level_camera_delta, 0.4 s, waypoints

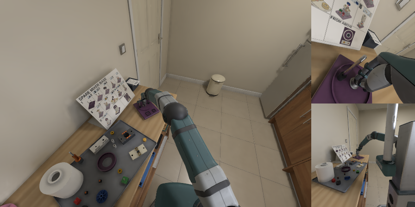R -95 724 721, -3 100 5, -34 -6 94, 0, tips 15 42 124, 24 51 125, 6 50 125. Base. Camera 780, 0 71 70, 100 0 0

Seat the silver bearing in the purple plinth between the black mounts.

R500514499499500500500t502520492i497490496m499492495 B500500500
